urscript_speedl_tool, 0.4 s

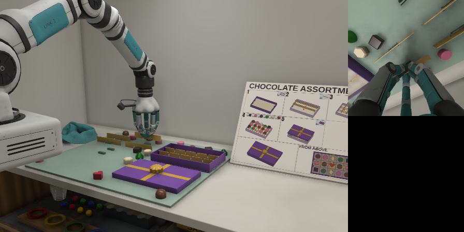R -113 344 1256, 0 100 0, 52 0 85, 8, tips 0 -10 146, 10 -3 148, 7 11 147, -7 11 147, -10 -3 148. Base. Camera 401, 0 21 98, 100 1 0

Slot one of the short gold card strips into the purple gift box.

speedl(in_tool([-0.146, -0.038, -0.033, 0.00, 0.00, 0.65]), a=5)
rq_move(255)
set_thumb([0.000, -0.003, 0.000])
set_index([0.003, 0.000, 0.001])
set_middle([0.000, 0.000, 0.000])
set_ring([0.000, 0.000, 0.000])
set_little([-0.003, 0.002, 0.001])
set_base([0.000, 0.000, 0.000])
